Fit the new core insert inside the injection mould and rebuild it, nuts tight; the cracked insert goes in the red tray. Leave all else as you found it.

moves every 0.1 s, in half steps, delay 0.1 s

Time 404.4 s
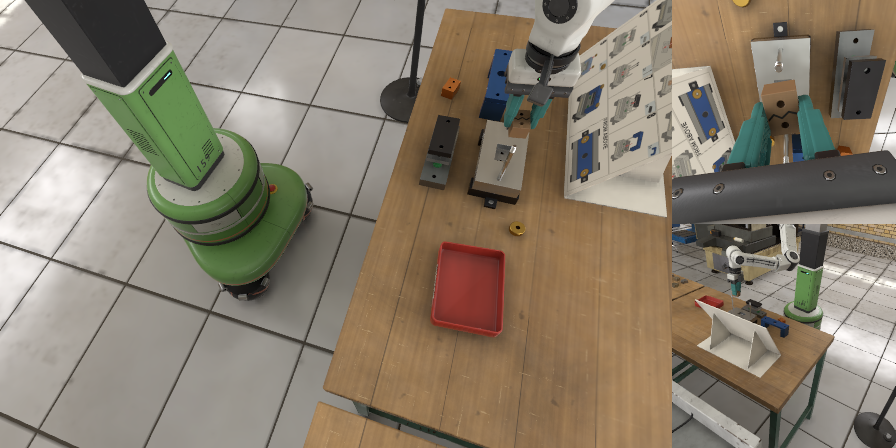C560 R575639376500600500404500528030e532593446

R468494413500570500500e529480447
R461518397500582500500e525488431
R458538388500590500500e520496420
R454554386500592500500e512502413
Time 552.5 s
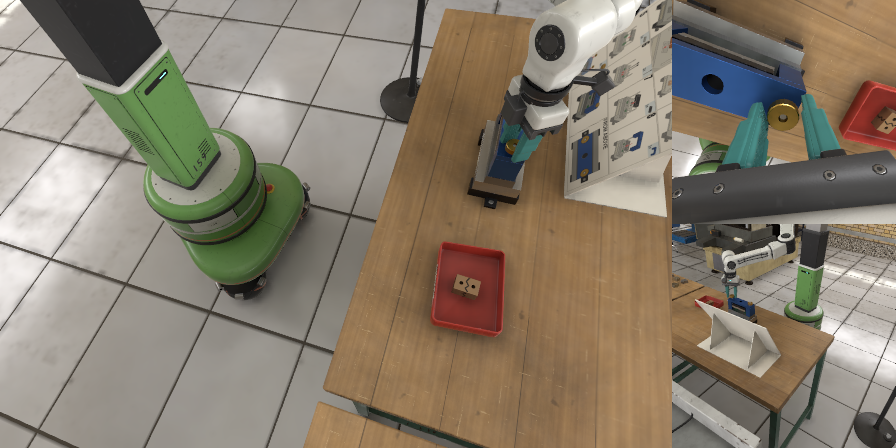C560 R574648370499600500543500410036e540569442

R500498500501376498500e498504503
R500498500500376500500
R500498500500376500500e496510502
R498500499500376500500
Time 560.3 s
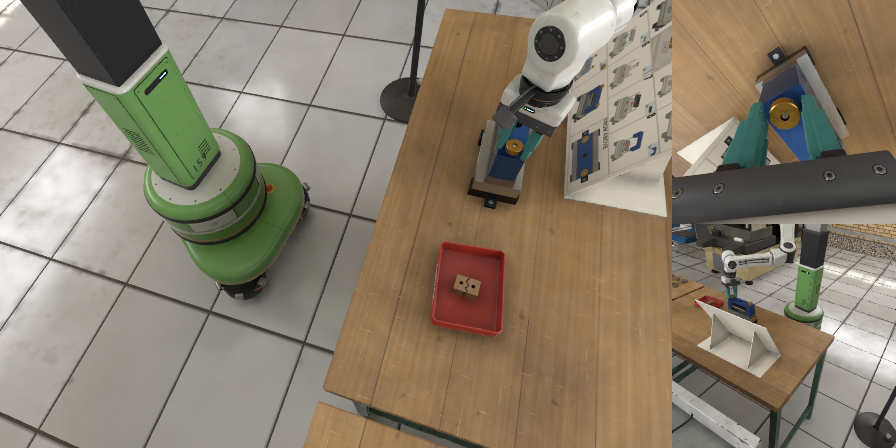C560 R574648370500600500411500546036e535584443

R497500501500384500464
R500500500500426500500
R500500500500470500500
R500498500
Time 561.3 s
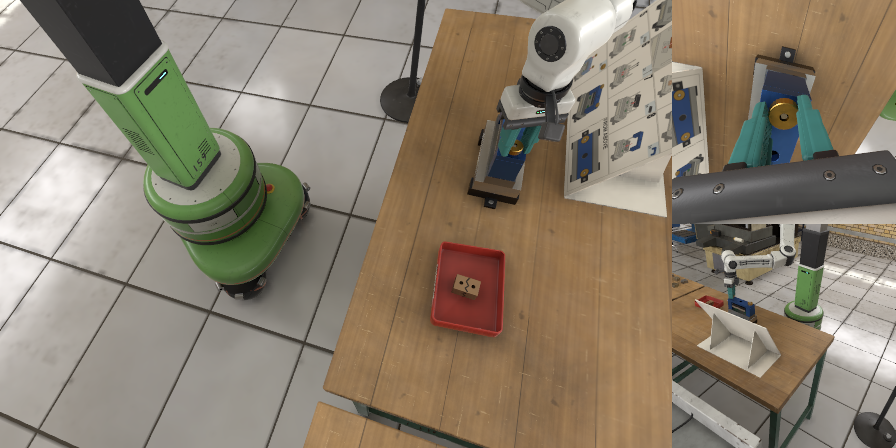C560 R574648370500600500400500495028e534586443

R500500500500622500500e510474504
R500500500500624500500
R500500500500624500500e509478501
R500500500500624500500
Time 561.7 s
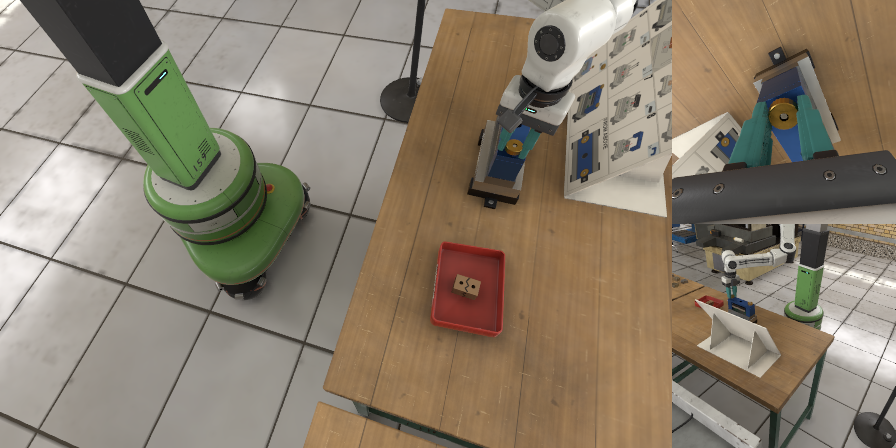C560 R574648370500600500431500573028e536581443

R500500500500624500500e509476501
R501500498500624500500
R501500498500624500500
R501500498500624500500e506482499
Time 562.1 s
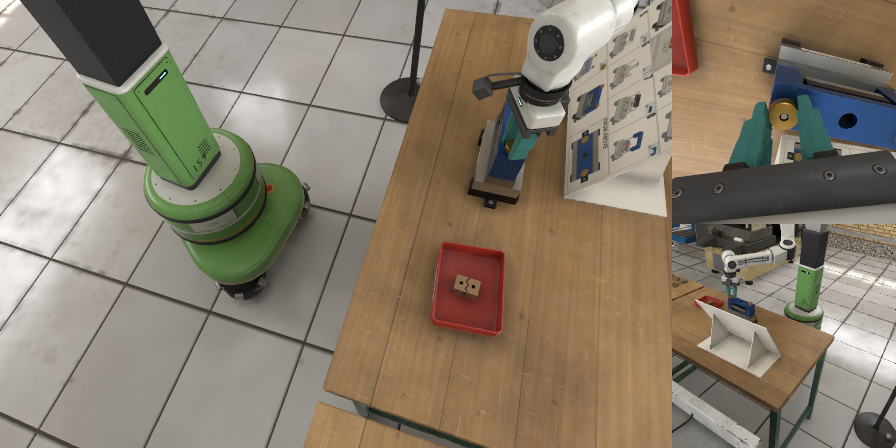C560 R574648370500600500513500599028e537577443

R501500498500624500500
R501500498500624500500e506480499
R501500498500624500500
R501500498500624500500e506482499
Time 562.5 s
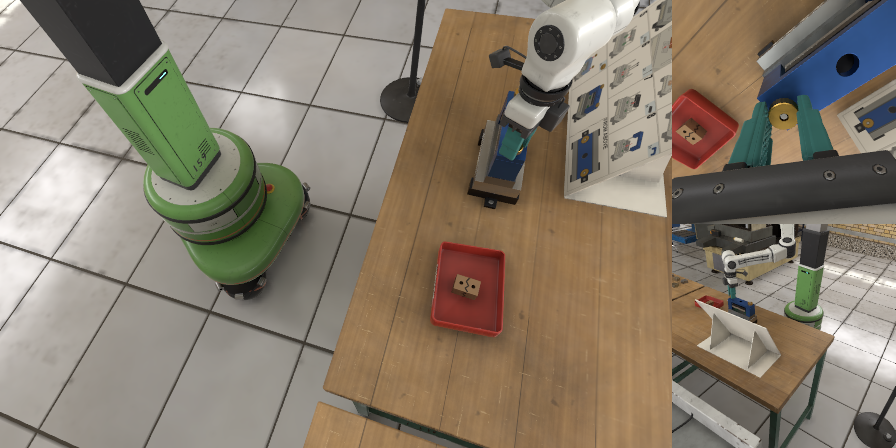C560 R574648370500600500585500552028e538573443

R501500498500624500500
R501500498500626500500
R501500498500626500500e504486498
R501500498500624500500
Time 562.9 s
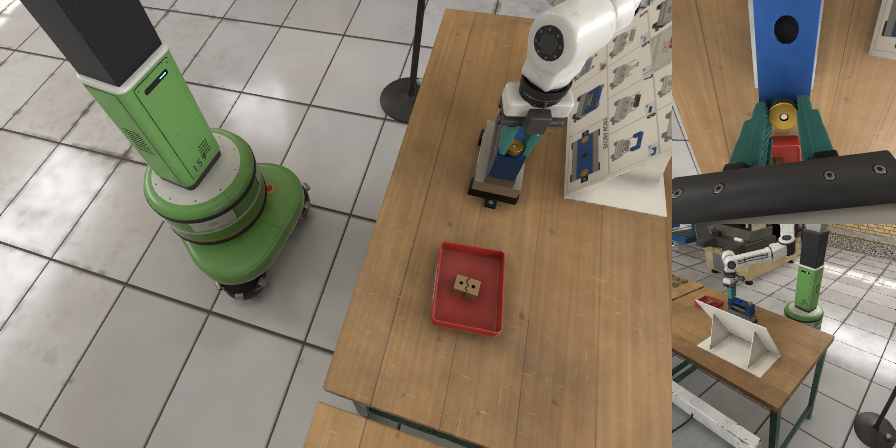C560 R574648370500600500594500466028e539570443

R501500498500624500500
R499500497500624500500e503486499
R499500497500624500500
R500500500500624500500
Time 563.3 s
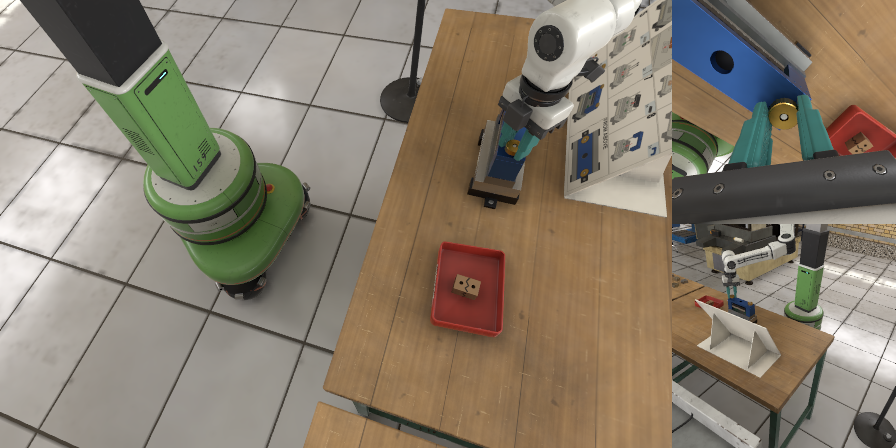C560 R574648370500600500533500406028e540568442

R500500500500624500500e502488501
R500500500500616500510
R500500500500576500508
hold
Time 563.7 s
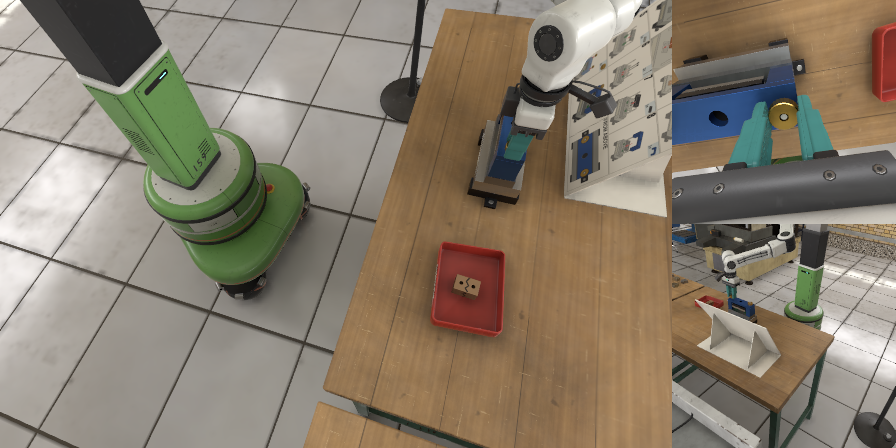C560 R574648370500600500452500412028e540567442

hold
R500498500500492500500
R500498500500450500500
R500500500500404500500e499502502
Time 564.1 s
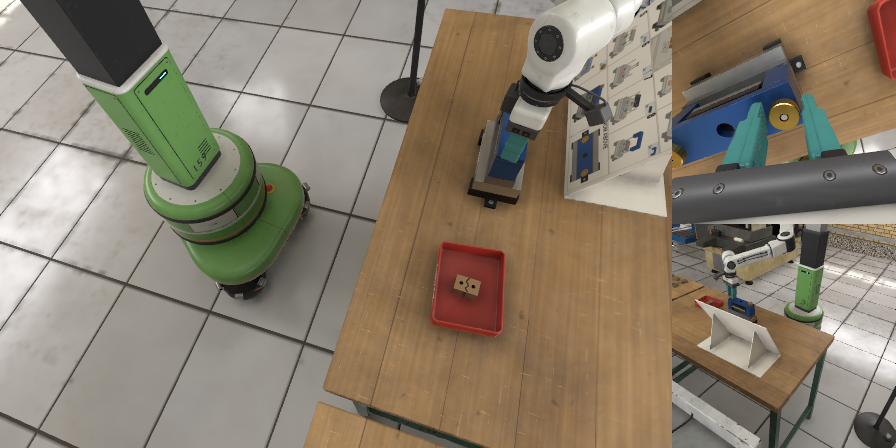C560 R574648370500600500452500412036e540567442

R498500499500382500500
R498500499500378500500
R497500501500376500500e497512501
R500500500500374500500
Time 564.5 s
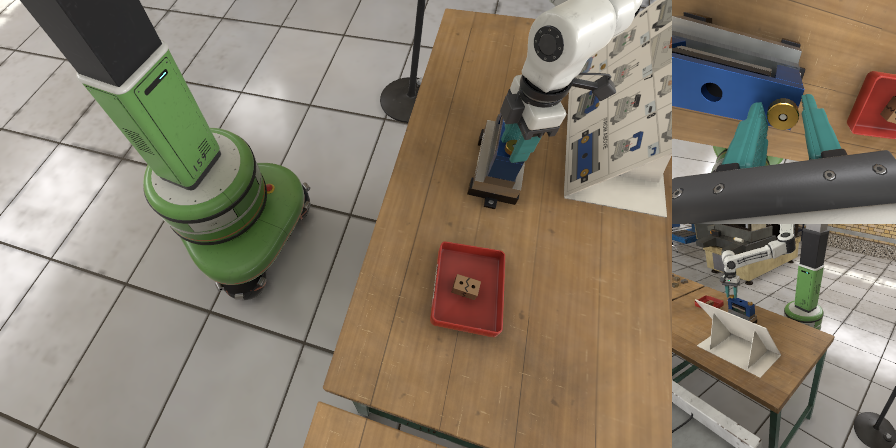C560 R574649370500600500533500405036e540569442

R500498500500376500500e498508499
R500500500500376500500
R500498500500376500500e498510499
R500500500500376500500
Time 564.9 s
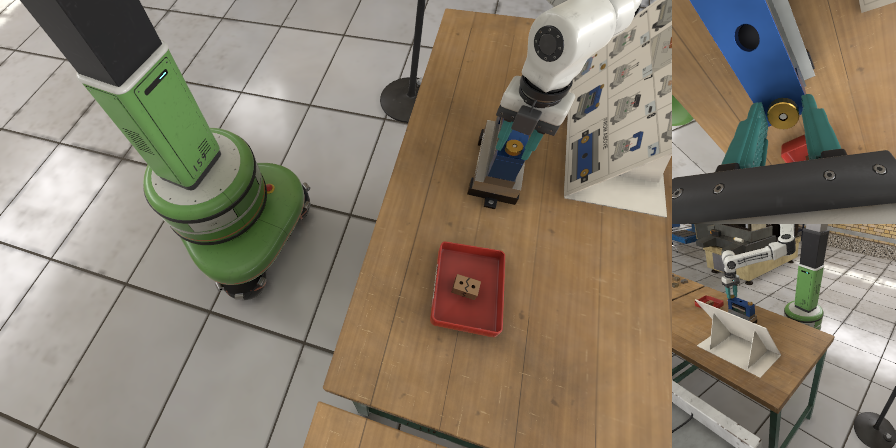C560 R574649370500600500594500466036e539571443

R500498500500376500500e496510502
R498500499500376500500
R500500500500376500500e497512501
R499500502500376500500
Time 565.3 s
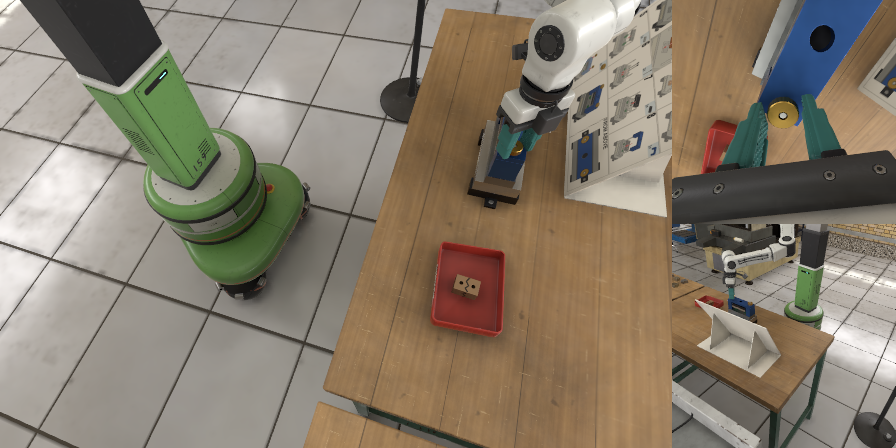C560 R574649370500600500585500552036e538574443

R500498500500376500500e494516501
R498500499500376500500
R500500500500376500500e496514500
R500500500500376500500
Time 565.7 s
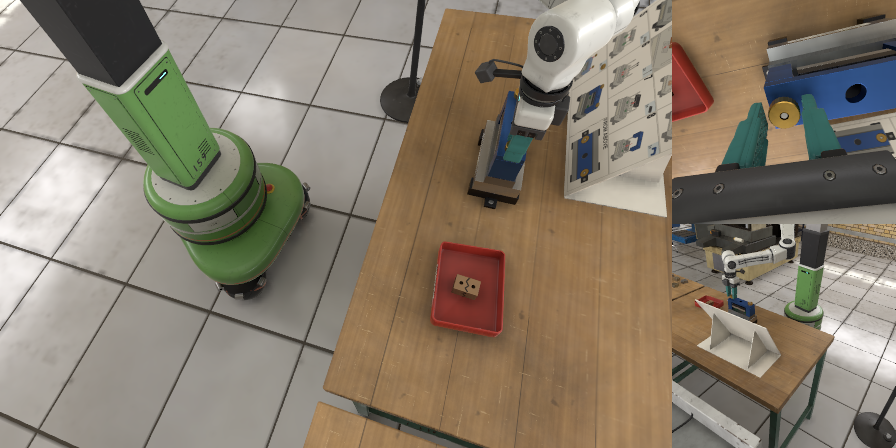C560 R574649370500600500513500599036e537578443

R500498500500376500500e493514503
R497500501500376500500
R500498500500376500500
R500500500500376500500e491522499
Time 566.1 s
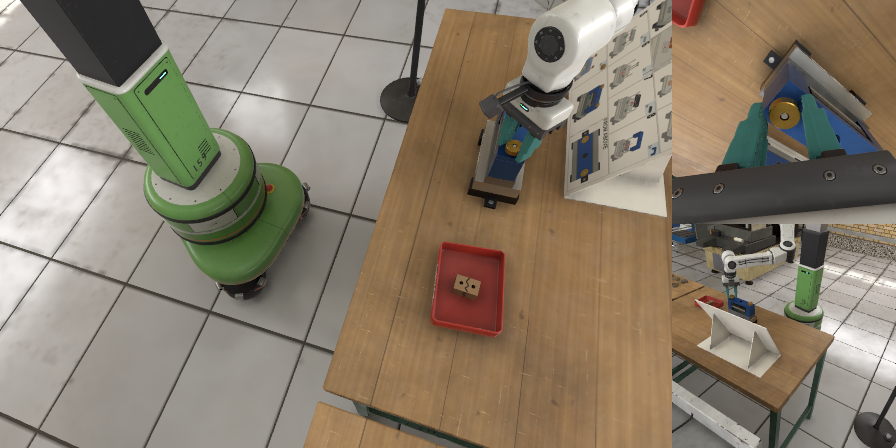C560 R574648370500600500431500573036e536582443

R500500500500376500500
R500500500500384500464e491520499
R500500500500426500500
R500498500501470498500
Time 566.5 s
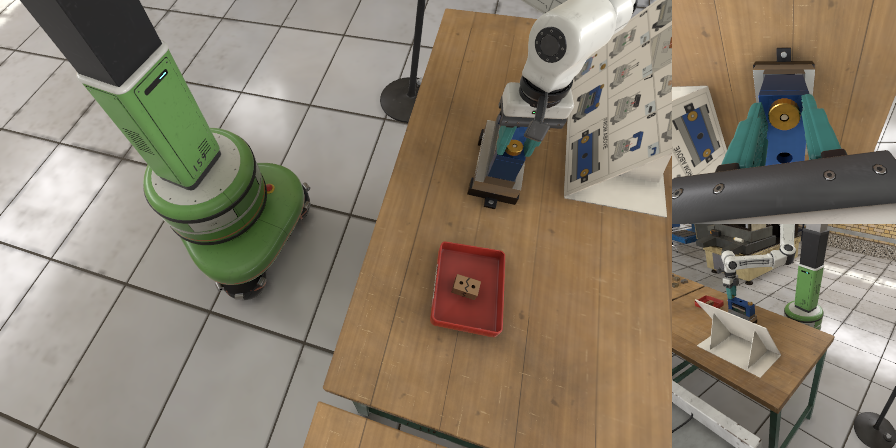C560 R574649370499600500400499498036e534586442

hold
hold
hold
hold
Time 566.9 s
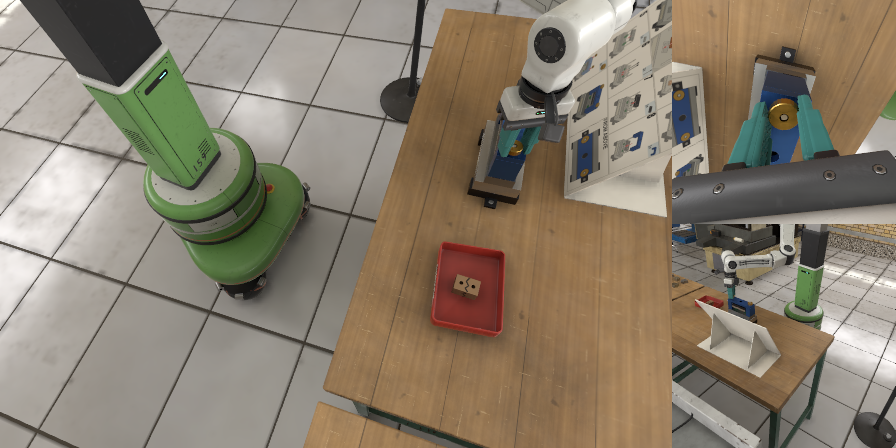C560 R574649370500600500400500492028e534586442

hold
R500500500500550500500
R500500500500600500500e507480504
R500500500500622500500
R502500501500624500500e510474504
